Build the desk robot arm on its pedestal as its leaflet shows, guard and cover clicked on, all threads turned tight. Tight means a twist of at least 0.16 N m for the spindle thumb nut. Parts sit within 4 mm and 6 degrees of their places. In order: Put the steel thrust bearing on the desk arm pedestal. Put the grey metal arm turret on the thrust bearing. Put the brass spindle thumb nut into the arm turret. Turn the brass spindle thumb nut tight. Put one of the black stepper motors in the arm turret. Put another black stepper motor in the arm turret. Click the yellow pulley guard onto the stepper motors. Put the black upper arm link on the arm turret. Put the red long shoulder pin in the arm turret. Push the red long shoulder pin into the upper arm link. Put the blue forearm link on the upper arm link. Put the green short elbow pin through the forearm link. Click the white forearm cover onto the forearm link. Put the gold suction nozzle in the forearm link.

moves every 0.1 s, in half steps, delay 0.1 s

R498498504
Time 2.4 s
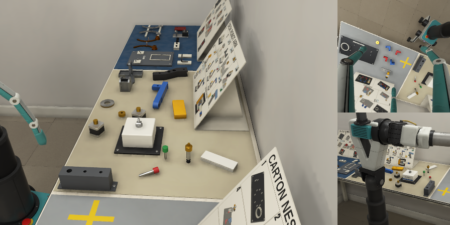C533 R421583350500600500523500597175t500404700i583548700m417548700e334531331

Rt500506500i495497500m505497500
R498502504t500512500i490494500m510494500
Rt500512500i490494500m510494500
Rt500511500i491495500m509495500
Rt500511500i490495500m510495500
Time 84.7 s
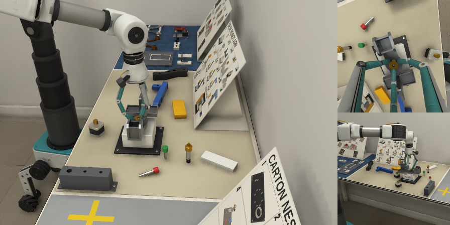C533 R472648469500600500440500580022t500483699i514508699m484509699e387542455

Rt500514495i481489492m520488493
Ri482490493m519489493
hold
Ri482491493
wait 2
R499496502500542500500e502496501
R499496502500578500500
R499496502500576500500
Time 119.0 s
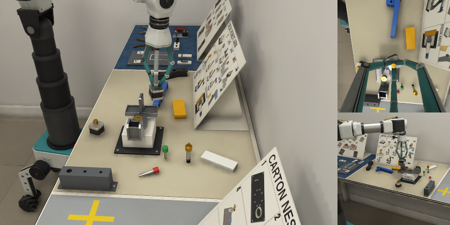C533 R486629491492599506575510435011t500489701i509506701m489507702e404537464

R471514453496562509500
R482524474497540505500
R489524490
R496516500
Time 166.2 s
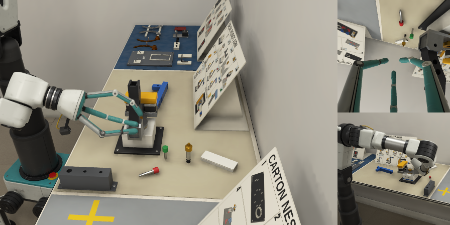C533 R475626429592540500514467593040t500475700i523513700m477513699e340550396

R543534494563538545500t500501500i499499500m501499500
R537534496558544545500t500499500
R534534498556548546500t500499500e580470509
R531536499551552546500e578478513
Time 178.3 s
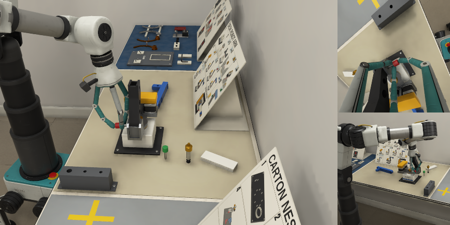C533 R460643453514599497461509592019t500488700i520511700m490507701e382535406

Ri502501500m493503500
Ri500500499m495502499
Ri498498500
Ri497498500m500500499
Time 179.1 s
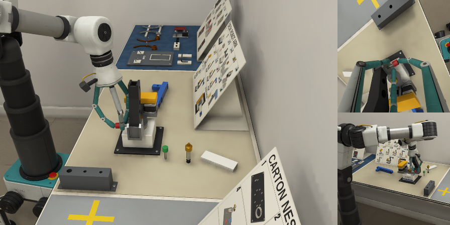C533 R459643454514599497461509591028t500481700i518510700m483510699e381535406

R452498508
R459496516
R475494526
R492492527e509494504
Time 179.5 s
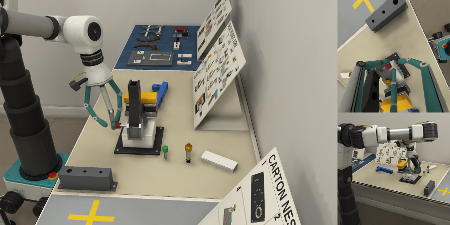C533 R452643455514599497461509592027t500481700i517510700m483510699e377536404

R507492523
R517494515
R525496508
R528496502
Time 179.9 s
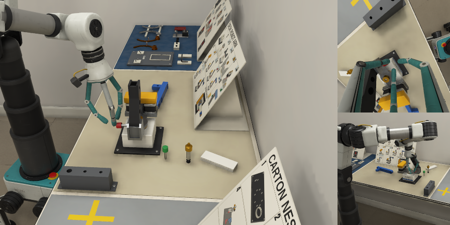C533 R454642458514599497461509592027t500481700i517510700m483510699e380535405

R526498501
R521498501
R513498502
hold
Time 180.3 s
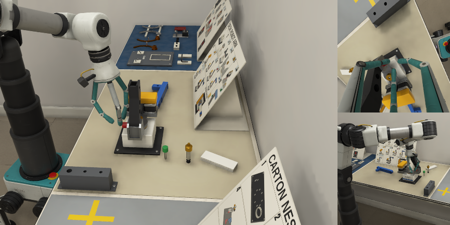C533 R458642458514599497461508591027t500481700i517510700m483510699e383535407

Rt500499500
hold
hold
Rt500498500
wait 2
R492496503
R485496504t500497501
R479498503
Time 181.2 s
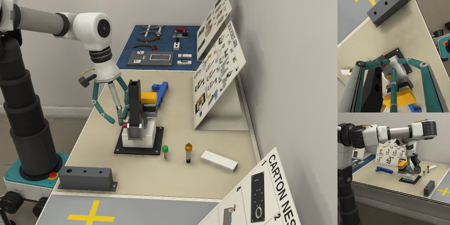C533 R458642458514599497461509592027t500480699i517510700m483510699e382535407

R476498504t500501500
hold
hold
hold
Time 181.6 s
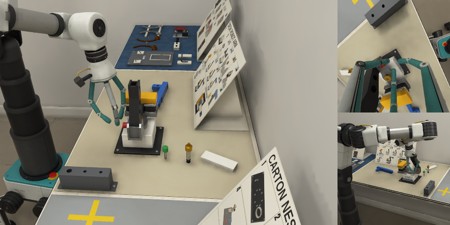C533 R455642458514599497461509592027t500480700i517510700m483510699e380535406

hold
hold
R499484511502514501500t500497500i502501500m498501500
R503468521504530502500t500492500i507504500m493504500
R512452545506548501500t500486500i512507500m488507500e525482512
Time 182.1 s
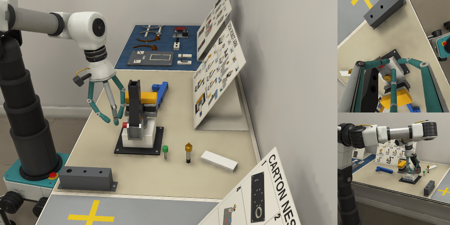C533 R455640459513599497467508594033t500477700i520511700m480511699e381535406

R523444568508562502500t500485500i514508500m486508500e545480526
R534446591510570502500e568480543
R542454608510576502500e583482555
R546464617509578504500
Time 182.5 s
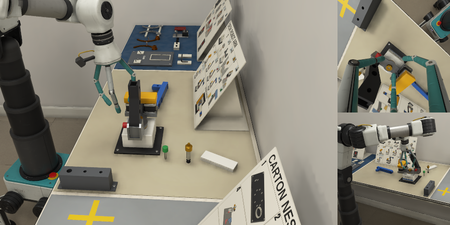C533 R459633470511599497499503600063t500462700i533519700m467519699e387532410

R548474622509580504500
R549486625509578504500
R549496625507576503500e586514585
R550506623508576502500e584518593
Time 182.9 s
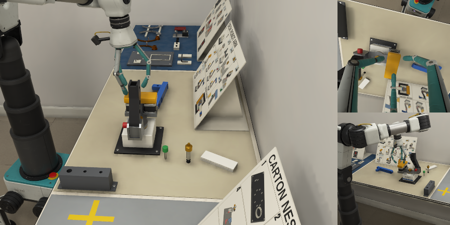C533 R468629493507600498548498587064t500462700i533519700m467519699e408531426

R549514621506574501500e578520597
R549522621505574503500e569526597
R547532620505572503500e566532604
R548542618505572503500
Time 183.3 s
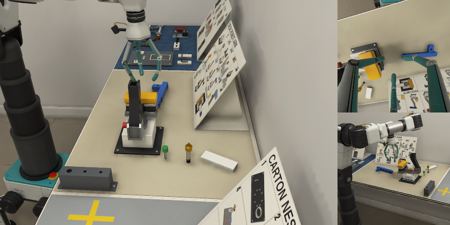C533 R476632510505600498578498563064t500462700i533519700m467519699e418534439

R548548613504572502500
R545556610504572502500
R542562604504572502500
R536566592504568502500e525556601
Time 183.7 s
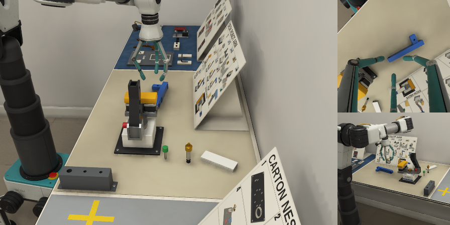C533 R485642532501600499598499520064t500462700i533519700m467519699e429544463

R532566577502564501500e516552592
R524562558502556501500e511548576
R516558541502548501500e504544557
R507548523500532500500
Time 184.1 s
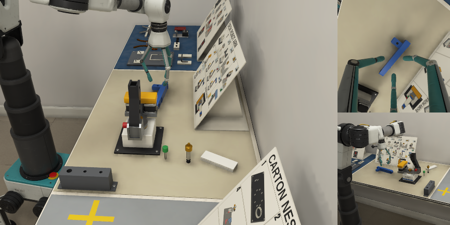C533 R489652542499600499599501489064t500462700i533519700m467519699e432550475

R501536512
R499520506
R499508502
R499502502501500498500
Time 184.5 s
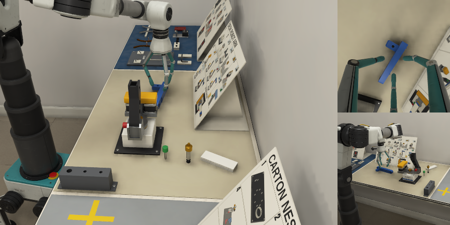C533 R490658544499600499598501478064t500462700i533519700m467519699e432555480

hold
hold
hold
hold
R497512501
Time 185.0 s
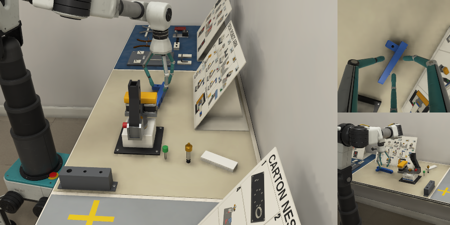C533 R490658544500600500598500478064t500462700i533519700m467519699e431555480

R497528501
R497542501
R499542502
R499532502
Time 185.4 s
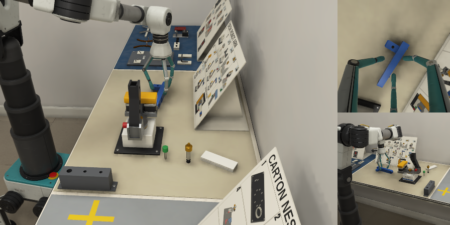C533 R490663544500600500598500478064t500462700i533519700m467519699e431558480

R498520504
R499508502
hold
hold
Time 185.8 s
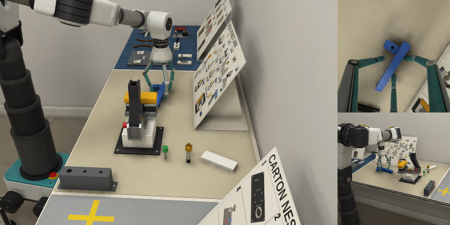C533 R490667544500600500598500478064t500462700i533519700m467519699e430561482

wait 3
Rt500506502
hold
Rt500507501
Rt500509500
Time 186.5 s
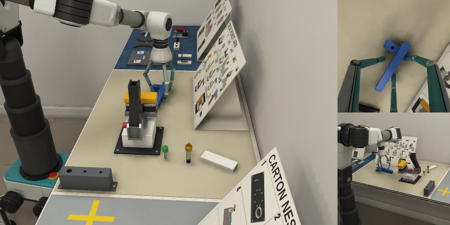C533 R490667544500600500598500478061t500467701i533519700m467519699e430561482

Rt500510500
Rt500509500
Rt500510499
Rt500510499
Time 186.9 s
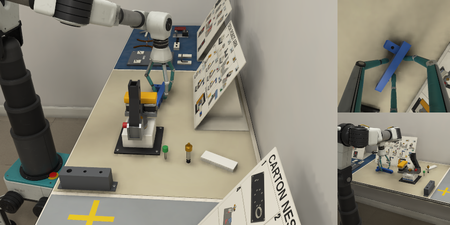C533 R490667544500600500598500478053t500479701i533519700m467519699e430561482

Rt500510498
Rt500510498
Rt500511498
Rt500511498
